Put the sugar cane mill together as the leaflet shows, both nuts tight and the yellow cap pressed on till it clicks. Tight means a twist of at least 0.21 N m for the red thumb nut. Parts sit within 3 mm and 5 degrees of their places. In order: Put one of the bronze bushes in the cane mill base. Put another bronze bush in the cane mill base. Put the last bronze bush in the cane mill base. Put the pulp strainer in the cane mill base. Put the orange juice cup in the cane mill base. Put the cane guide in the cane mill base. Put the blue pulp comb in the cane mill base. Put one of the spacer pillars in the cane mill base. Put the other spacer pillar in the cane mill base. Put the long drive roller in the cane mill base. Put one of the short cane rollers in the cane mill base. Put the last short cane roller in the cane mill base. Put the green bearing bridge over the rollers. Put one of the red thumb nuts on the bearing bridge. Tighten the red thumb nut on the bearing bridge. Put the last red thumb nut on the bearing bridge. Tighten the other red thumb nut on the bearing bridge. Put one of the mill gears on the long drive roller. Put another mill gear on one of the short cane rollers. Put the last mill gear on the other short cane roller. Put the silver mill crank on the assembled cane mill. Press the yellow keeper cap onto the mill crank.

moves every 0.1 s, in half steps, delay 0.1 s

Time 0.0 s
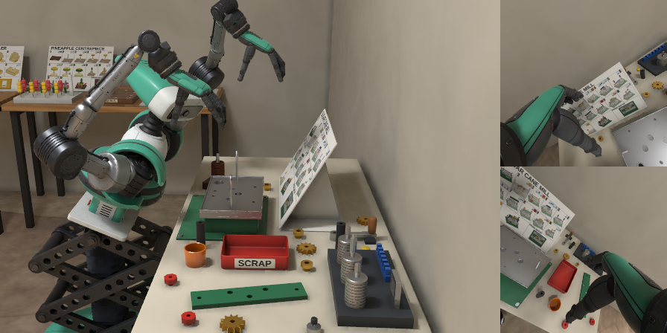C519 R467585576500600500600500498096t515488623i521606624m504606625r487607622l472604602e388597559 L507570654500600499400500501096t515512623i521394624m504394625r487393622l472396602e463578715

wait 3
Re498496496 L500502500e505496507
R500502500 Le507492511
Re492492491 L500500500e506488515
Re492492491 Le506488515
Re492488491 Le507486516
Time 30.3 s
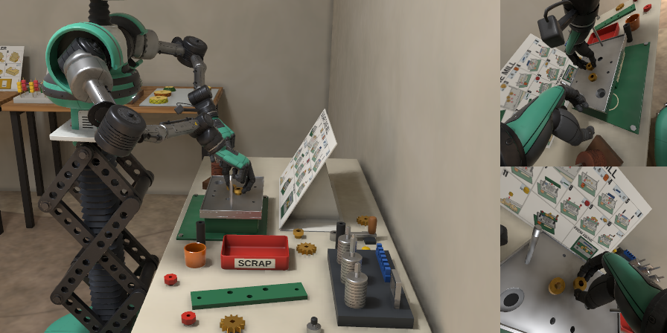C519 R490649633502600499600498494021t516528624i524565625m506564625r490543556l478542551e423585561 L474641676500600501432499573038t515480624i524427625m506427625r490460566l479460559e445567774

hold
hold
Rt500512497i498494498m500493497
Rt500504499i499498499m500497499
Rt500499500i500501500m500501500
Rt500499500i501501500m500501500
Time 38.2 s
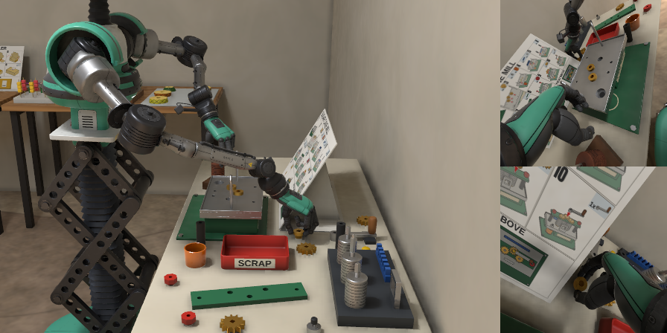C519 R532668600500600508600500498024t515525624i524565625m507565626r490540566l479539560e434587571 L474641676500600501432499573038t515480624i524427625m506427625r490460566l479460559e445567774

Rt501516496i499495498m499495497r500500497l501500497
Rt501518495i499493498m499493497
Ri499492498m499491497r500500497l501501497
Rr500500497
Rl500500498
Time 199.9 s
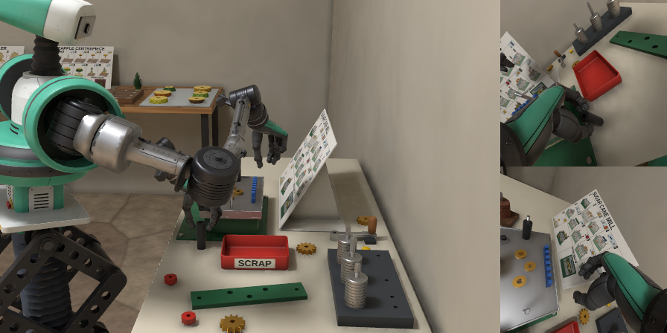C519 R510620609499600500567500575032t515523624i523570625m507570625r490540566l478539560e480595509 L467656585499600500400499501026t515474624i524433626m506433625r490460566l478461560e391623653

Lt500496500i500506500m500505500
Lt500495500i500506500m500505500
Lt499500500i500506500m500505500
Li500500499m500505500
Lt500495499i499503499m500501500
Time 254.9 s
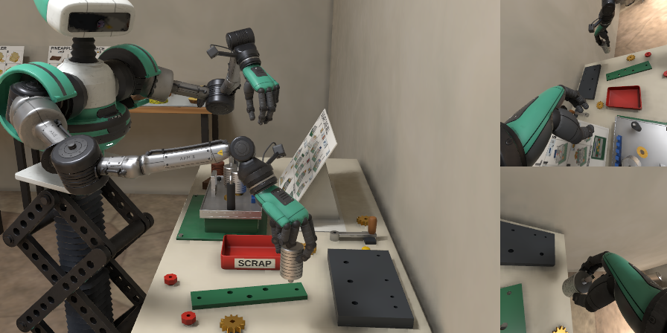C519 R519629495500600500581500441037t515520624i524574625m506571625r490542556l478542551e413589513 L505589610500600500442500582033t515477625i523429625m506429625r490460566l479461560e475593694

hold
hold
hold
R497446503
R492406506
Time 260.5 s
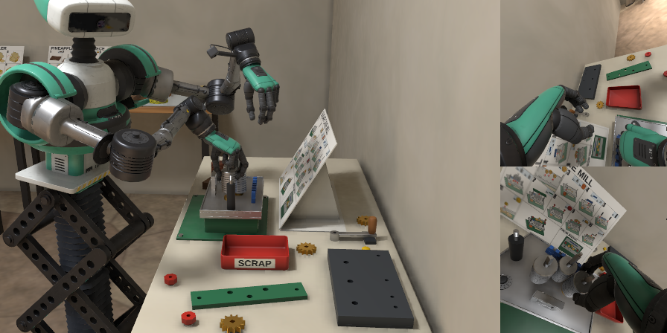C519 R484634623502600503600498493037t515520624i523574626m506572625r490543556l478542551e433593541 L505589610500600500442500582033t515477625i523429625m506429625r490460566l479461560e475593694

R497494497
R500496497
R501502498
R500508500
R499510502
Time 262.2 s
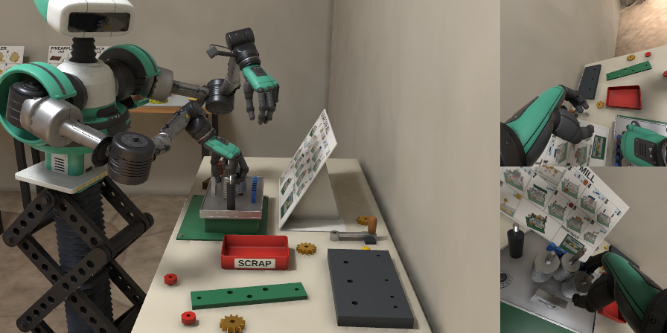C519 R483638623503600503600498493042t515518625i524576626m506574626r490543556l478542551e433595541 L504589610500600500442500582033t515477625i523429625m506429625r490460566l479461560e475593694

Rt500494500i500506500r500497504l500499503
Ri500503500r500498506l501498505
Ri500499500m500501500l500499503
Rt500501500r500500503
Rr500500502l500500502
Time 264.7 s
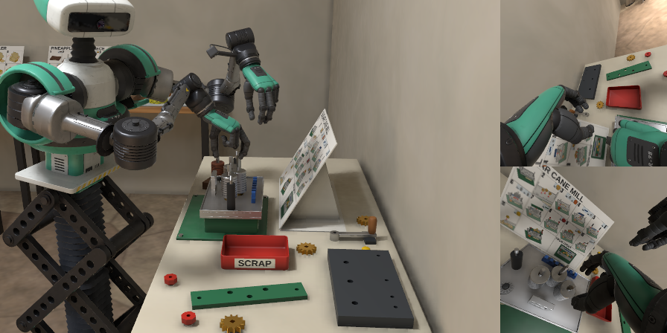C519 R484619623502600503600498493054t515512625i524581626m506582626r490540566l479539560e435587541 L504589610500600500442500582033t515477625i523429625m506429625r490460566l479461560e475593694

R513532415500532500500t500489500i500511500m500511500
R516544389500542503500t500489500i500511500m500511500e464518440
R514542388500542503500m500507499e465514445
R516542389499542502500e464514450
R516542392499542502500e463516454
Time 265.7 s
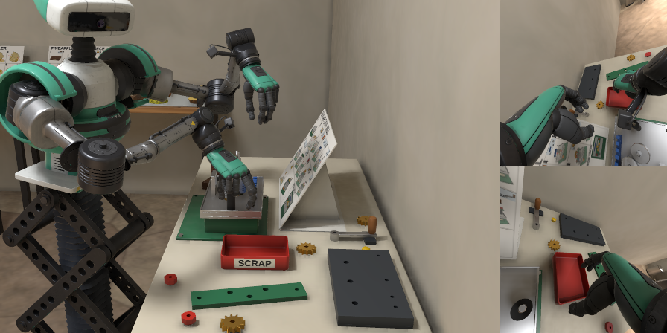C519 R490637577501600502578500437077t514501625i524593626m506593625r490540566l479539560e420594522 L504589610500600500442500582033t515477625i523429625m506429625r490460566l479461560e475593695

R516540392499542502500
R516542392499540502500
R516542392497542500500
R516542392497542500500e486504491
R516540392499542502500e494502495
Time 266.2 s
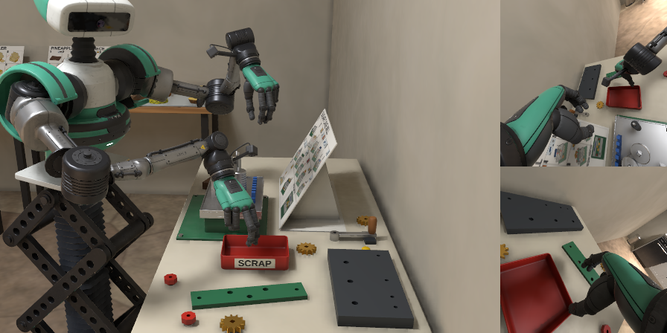C519 R494648549501600501551500414077t515501625i524593626m506593625r490540566l479539560e414597517 L504589610500600500442500582033t515477625i523429625m506429625r490460566l479461560e475593694

R516540392500542500500e496504499
R514544398500540500500e501510506
R512546422500530500500
R506548451500518500500
R502536478498508499500
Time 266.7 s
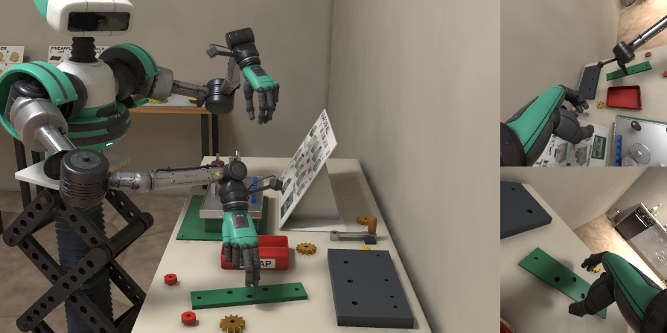C519 R497659524500600501519501402077t515501625i524593626m506593625r490540566l479539560e413598517 L504589610500600500442500582033t515477625i523429625m506429625r490460566l479461560e475593694

R502518491498504499500
hold
hold
hold
hold
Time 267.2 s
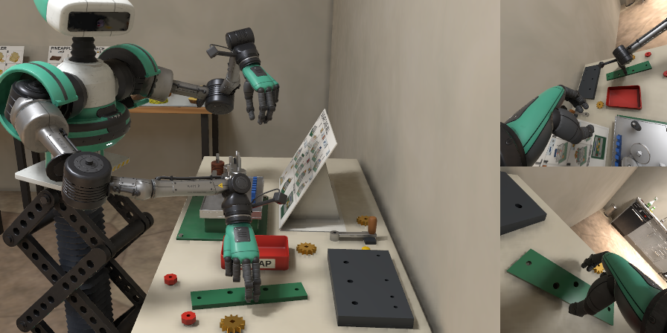C519 R498664521500600500515500401077t515501625i524593626m506593625r490540566l479539560e414600519 L504589610500600500442500582033t515477625i523429625m506429625r490460566l479461560e475593694

hold
R498510509499498502500
R496522515497496500500t501506500i500498500m500496500l500500499
R496532515t500501500i500499500m500497501l500501500
R499530507500498500500t500503500m500497500
R500520503t500512500i500494500m500493500r500500498l500500498
Rt501500500i500501500m500499500r500500501l500499500
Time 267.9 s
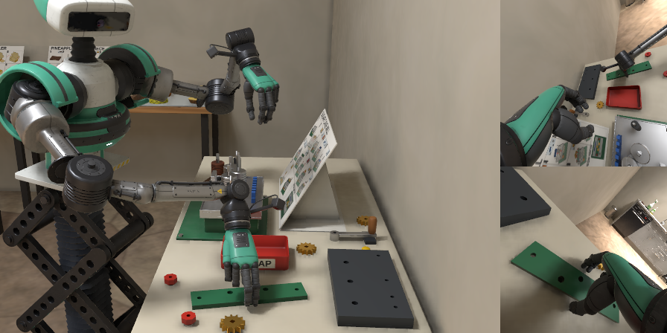C519 R497669523500600499517500401073t515503625i524592626m506590626r490540566l479539559e414603520 L504589610500600500442500582033t515477625i523429625m506429625r490460566l479461560e475593694

Rt500506500i500497500m500498500r500500499l500500499
Rt500493499i500502499m500504500r500500501l500500501
Rm500504500
Rt500502500i500498500m500495500
Ri500494500m500495500
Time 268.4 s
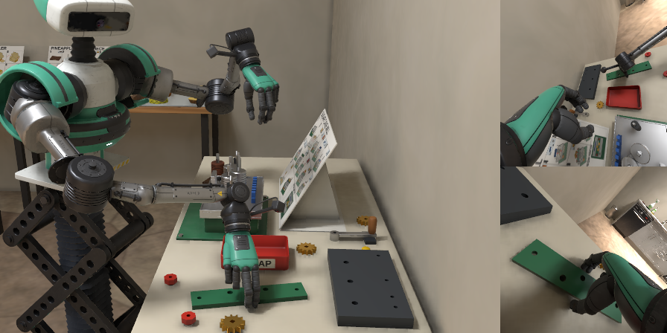C519 R497670523500600500517500401069t515505624i524590625m506589625r490540565l479539559e414603520 L504589610500600500442500582033t515477625i523429625m506429625r490460566l479461560e475593694

hold
Rt500504500i500495500m500495500
Rt500503500i500494500m500495500
Rt500503500m500495500
Rt500504500i500499500m499500500
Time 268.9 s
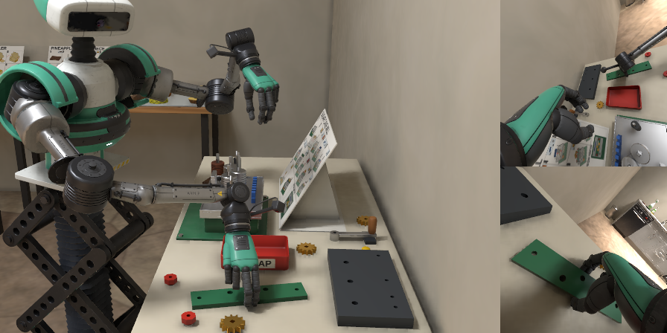C519 R497670523500600500517500401056t515511625i524582625m506582625r490540566l479539559e414603520 L504589610500600500442500582033t515477625i523429625m506429625r490460566l479461560e475593694

Rt500505500i500498500m500498500
Rt501516498i499492500m500492499r500500498l500500498
Rt502526495i499486498m500486497r500500497l501500497
Rt502528494i499485498m500485496
Rt502529493i499483497m499484496r500500497l501501497
Rt502529494i499483498r500500497
Rl500500498
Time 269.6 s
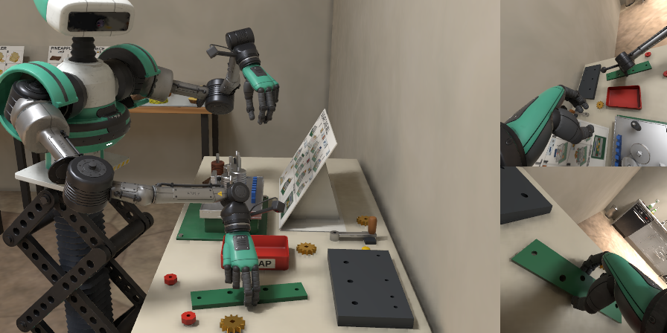C519 R497670523500600500517500401052t515514624i524581625m506581625r491540562l479540556e414603520 L504589610500600500442500582033t515477625i523429625m506429625r490460566l479461560e475593694

Rr500500497l500500498
R499494502 L504502498
R499470502r499501497l500501498 L530520488
R500438500 L557542477
R501402498e499460476 L575556471
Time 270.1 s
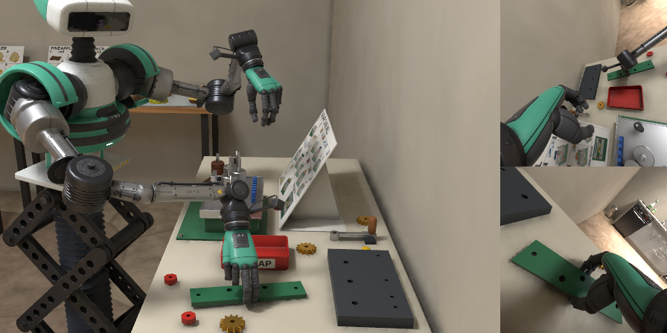C519 R497667524500600500517500401052t515513625i524580625m506581625r490541558l479540553e414603520 L508591609500600500442500582033t515477625i523429625m506429625r490460566l479461560e475593694

R500382500m500485497r500501499l500501499e500452474 L572554471
R499374504500498500500e502452478 L548534482
R500380510500496500500e503458487 L518512494
R497394526500490500500r500501499e505462491
R494408542500486500500
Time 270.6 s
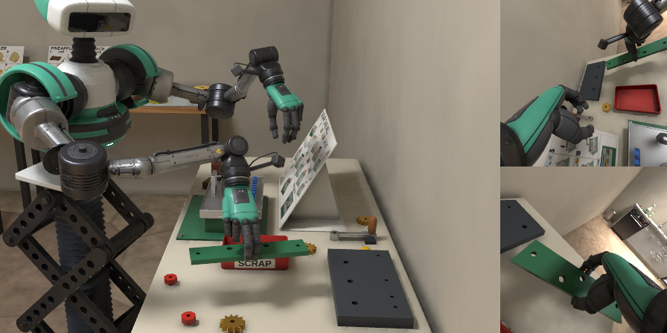C519 R497640525500600500519500402052t515513625i524580626m507581625r490542557l478542551e414593515 L520600604500600500442500582033t515477625i523429625m506429625r490460566l479461560e476595689

R492428563500478500500
R492446579500472500500 L500500500
R490462598499466502500
R488470609499462502500e520492516
R488476619500458500500e525492520
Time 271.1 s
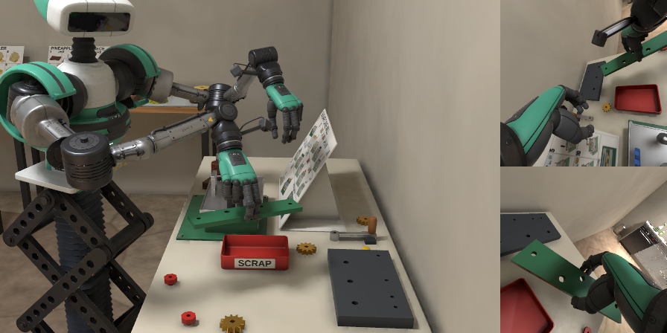C519 R495626543500600499540499408052t515513625i524580626m507581625r490542556l478542551e416588515 L520601604500600500442500582033t515477625i523429625m506429625r490460566l479461560e475596689

R487478616500458500500e527494524
R487478616502458501500e530496530
R487476616502460501500e532494534
R486478618502460501500e534494538
R486478618500458500500e535492542
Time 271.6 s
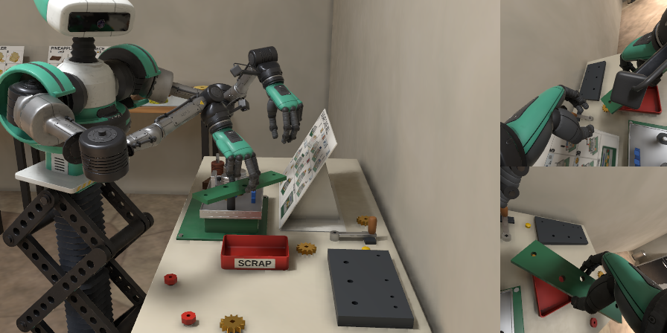C519 R493621572500600499570500428052t515513625i524580626m507580625r490542556l478542551e423587522 L520600604500600500442500582033t515477625i523429625m506429625r490460566l479461560e475596689

R487478616500458500500e534492546
R487478616500458500500e535490549
R487476616501460498500e533484551
R487476616501460498500e533466551
R487476616502460501500e531462554
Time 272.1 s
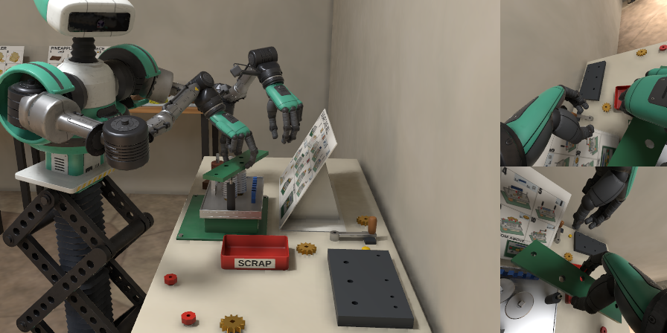C519 R490616601501600499590499457052t515513625i524580626m507580625r490542556l478542551e432584534 L520601604500600500442500582033t515477625i523429625m506429625r490460566l479461560e475596689

R487478616502458501500e529472560
R487478616502458501500e526482566
R488482609501462498500
R491498580501472498500
R494520545501484498500
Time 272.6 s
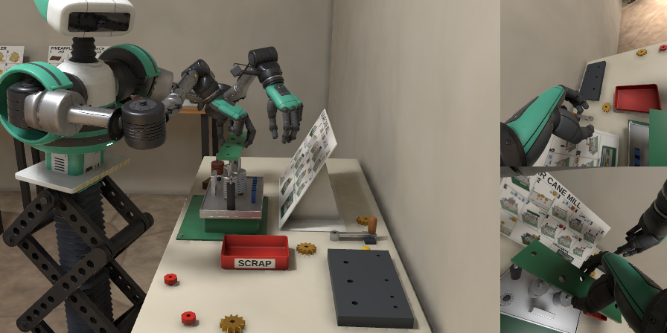C519 R488612630500600499600500490052t515513625i524580626m507580625r490542556l478542551e440578549 L520601604500600500442500582033t515477625i523429625m506429625r490460566l479461560e475596689

R499524517
R499514507503496500500
hold
hold
R498498499
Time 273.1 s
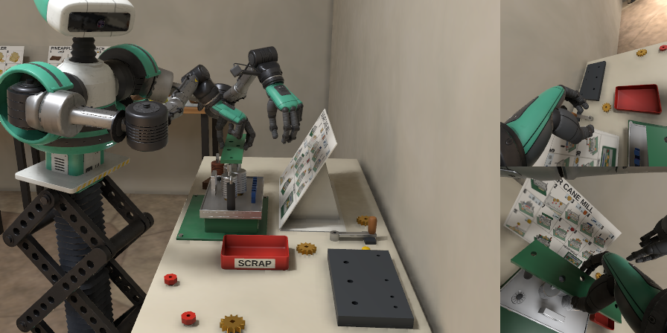C519 R487616634500600500600500496052t515513625i524580626m507580625r490542556l478542551e440580553 L520600604500600500442500582033t515477625i523429625m506429625r490460566l479461560e475596689

hold
hold
hold
hold
R498504496500502500500
R498510493
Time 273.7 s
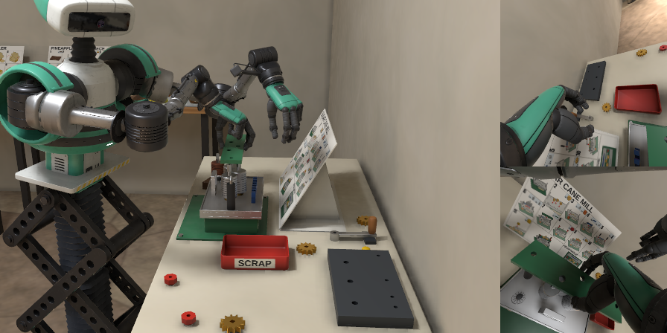C519 R487616634500600500600500496052t515513625i524580626m507580625r490542556l478542551e440580552 L520600604500600500442500582033t515477625i523429625m506429625r490460566l479461560e475596689

R498516493501502498500
R500516497
R500512500
R501504498
R500500500
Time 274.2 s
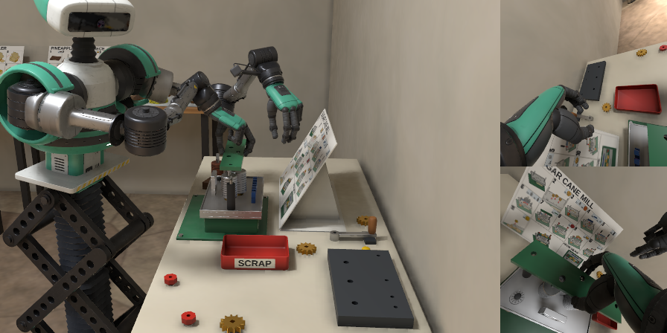C519 R487620633501600501600499495052t515513625i524580626m507580625r490542556l478542551e440582551 L520600604500600500442500582033t515477625i523429625m506429625r490460566l479461560e475596689

R499498502
R496498502
R496498499
hold
R500500497
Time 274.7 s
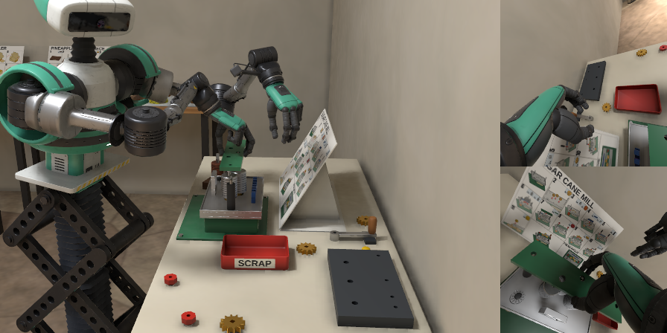C519 R487621633501600500600499495052t515513625i524580626m507580625r490542556l478542551e439583551 L520600604500600500442500582033t515477625i523429625m506429625r490460566l479461560e475596689

R501502498
R500504500
R499506502
R499506502
R500504500
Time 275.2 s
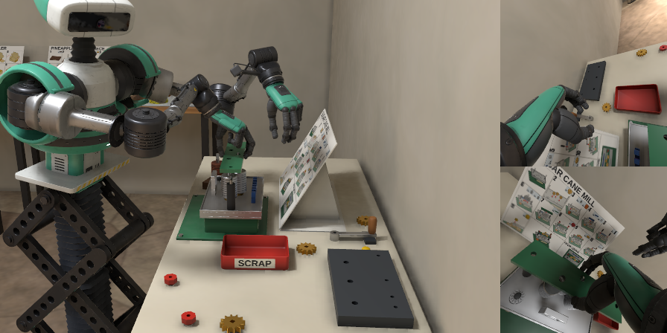C519 R487622633501600500600499495052t515513625i524580626m507580625r490542556l478542551e439583551 L520600604500600500442500582033t515477625i523429625m506429625r490460566l479461560e475596689

hold
hold
hold
hold
hold
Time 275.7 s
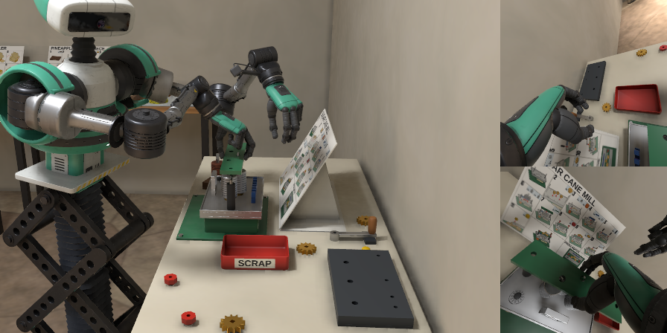C519 R487623633501600500600499495052t515513625i524580626m507580625r490542556l478542551e439584551 L520600604500600500442500582033t515477625i523429625m506429625r490460566l479461560e475596689

R497494500
hold
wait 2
R500498500
R499500502
R499502502
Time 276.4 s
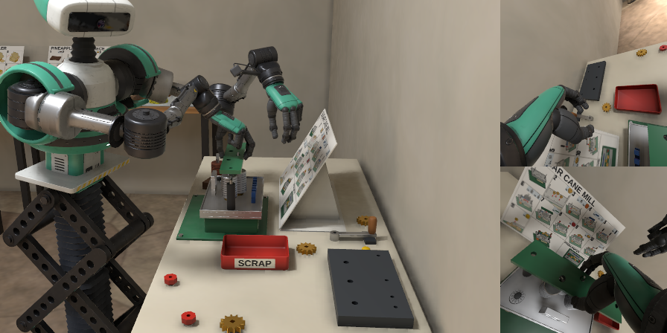C519 R487623633501600500600499495052t515513625i524580626m507580625r490542556l478542551e439584551 L520600604500600500442500582033t515477625i523429625m506429625r490460566l479461560e475596689

R499502502
hold
R497498500
R497498500
hold
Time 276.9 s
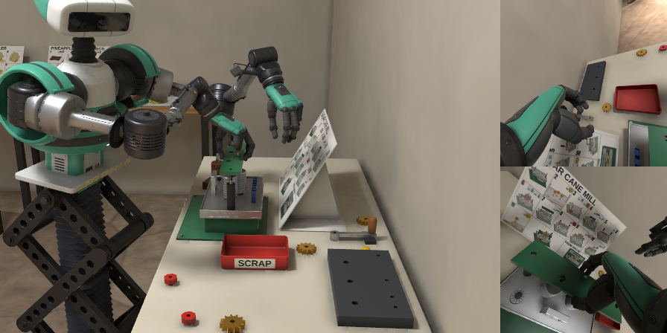C519 R487624633501600501600499495052t515513625i524580626m507580625r490542556l478542551e439584551 L520600604500600500442500582033t515477625i523429625m506429625r490460566l479461560e475596689

R498498499
R500498497
R500502497
R500506500t503530493i498484497r500501499e502496501
R499508502
R499506502
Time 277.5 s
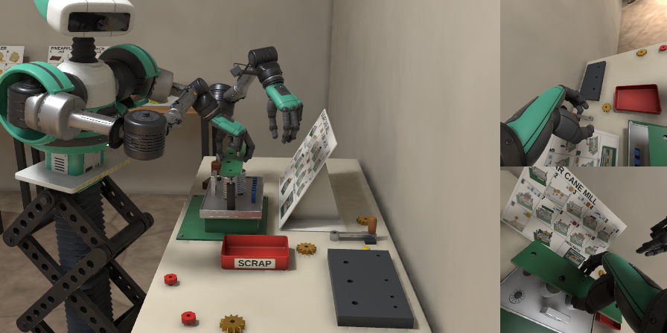C519 R487625633501600501600499495052t515513625i524580626m507580625r490542556l478542551e439584551 L520600604500600500442500582033t515477625i523429625m506429625r490460566l479461560e475596689

hold
R498498499
hold
hold
R499496502499502502500
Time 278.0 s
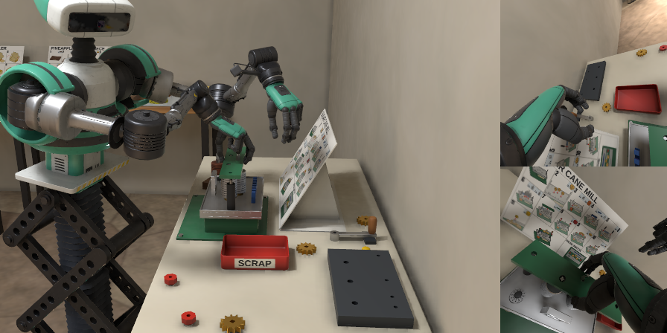C519 R487626633501600500600499495052t515513624i524580625m507580625r490543556l478542551e439584551 L520600604500600500442500582033t515477625i523429625m506429625r490460566l479461560e475596689

hold
hold
hold
R498504499
R500510500
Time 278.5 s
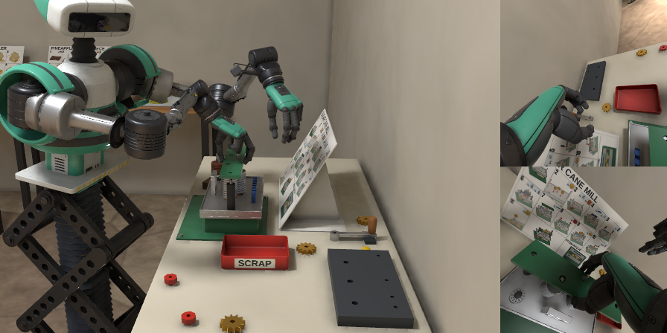C519 R487627633500600500600500494052t515513624i524580625m507581625r490543556l478542551e439584551 L520600604500600500442500582033t515477625i523429625m506429625r490460566l479461560e475596689

R500512500
R500506500
hold
R497498500
R497498500
R497498500500498500500
hold
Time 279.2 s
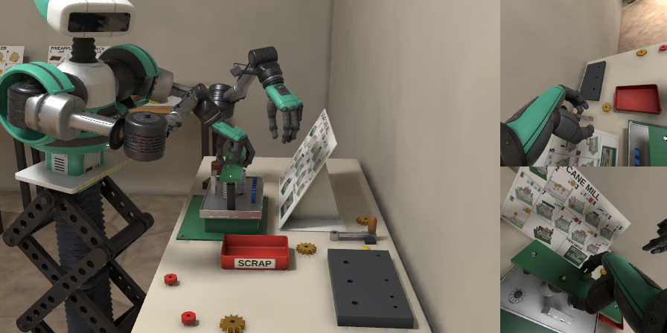C519 R487629633500600500600500494052t515513624i524580625m507580625r490543556l478542551e439586551 L520600604500600500442500582033t515477625i523429625m506429625r490460566l479461560e475596689

R498498499
R500502500
R500506500
R500508500
R498508499
